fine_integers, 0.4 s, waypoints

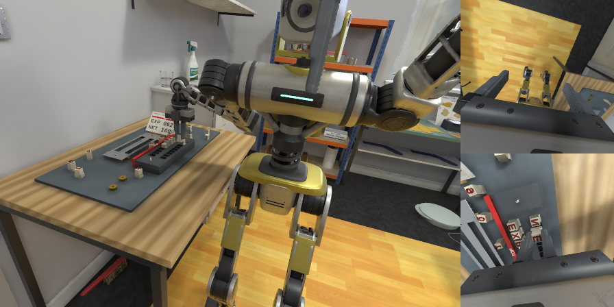R -154 -449 96, 0 0 -100, 0 100 0, 17. L 458 83 464, 0 0 -100, 0 -100 0, 110. Base. Camera 698 18 491, -87 -24 -43, -31 95 9
-15436,-44949,9588,28,31410,36,1730,45769,8317,46375,31412,0,-5,11000,0,0,0

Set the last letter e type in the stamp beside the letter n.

-15441,-44956,8585,-86,31414,34,1332,45771,8322,46375,31411,2,-4,11000,-3,-1,-1
